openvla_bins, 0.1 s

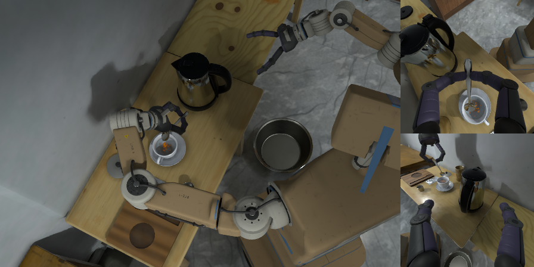R 190 -279 1436, -86 34 39, -19 -91 37, 126, tips 0 -74 146, 0 74 147. L -57 -59 1410, 64 -11 76, 45 86 -25, 4, tips 0 12 129, 0 -8 130. Base. Camera 1513, -7 -37 -93

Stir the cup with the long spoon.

128 128 128 128 128 128 255 128 128 128 128 128 128 122 127 126 129 133 115 0 128 128 128 128 128 128 128 128 128
